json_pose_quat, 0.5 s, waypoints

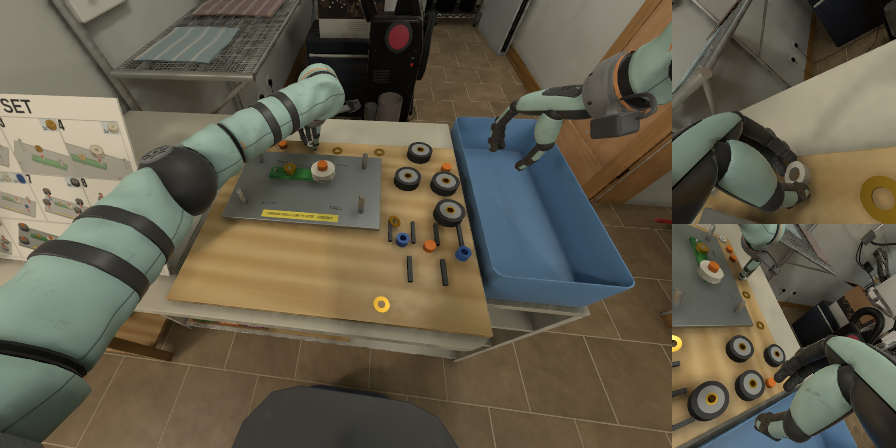R 527 -202 185, 0 0 -100, 87 50 0, 34, tips 12 16 105, 18 62 105, 3 62 105. L 733 154 25, 1 0 -100, -77 -64 -1, 20, tips 13 -22 105, 18 -56 107, 3 -52 106. Base. Head 7 42. Camera 195 10 445, 56 10 -82, 12 -99 -3
{"right": {"position": [0.527, -0.202, 0.185], "rotation": [0.001, -0.501, -0.865, -0.001], "gripper": 0.034, "thumb": [0.012, 0.016, 0.105], "index": [0.018, 0.062, 0.105], "middle": [0.003, 0.062, 0.105]}, "left": {"position": [0.733, 0.154, 0.025], "rotation": [0.002, -0.905, 0.426, -0.002], "gripper": 0.020, "thumb": [0.013, -0.022, 0.105], "index": [0.018, -0.056, 0.107], "middle": [0.003, -0.052, 0.106]}, "base": [0.000, 0.000, 0.000], "head": [0.127, 0.730]}

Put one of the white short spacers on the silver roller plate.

{"right": {"position": [0.528, -0.202, 0.185], "thumb": [0.012, 0.016, 0.104], "index": [0.018, 0.061, 0.105], "middle": [0.004, 0.062, 0.105]}, "left": {"position": [0.726, 0.143, 0.041], "rotation": [0.001, -0.903, 0.430, 0.000], "gripper": 0.003, "thumb": [0.013, -0.030, 0.103], "index": [0.018, -0.047, 0.104], "middle": [0.003, -0.049, 0.104]}}
